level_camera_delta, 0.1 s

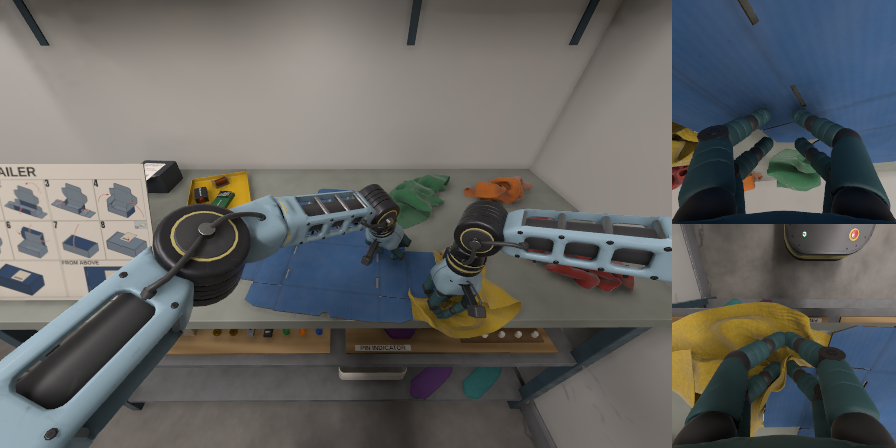R 223 479 296, -1 100 2, -100 -1 -1, 0, tips 19 -4 132, 19 6 133, -19 7 134, -19 -10 131. L 140 482 471, 29 88 38, -81 1 58, 21, tips 18 15 130, 19 -22 131, -19 -20 132, -19 20 131. Base. Camera 1329, 0 65 76, 100 0 0

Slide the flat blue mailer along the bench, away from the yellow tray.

R506501482498500500500t500513494i500478489m500477488r500518492 L498507503501500501505t501506501i500500501m500499499r500500500 B500500500
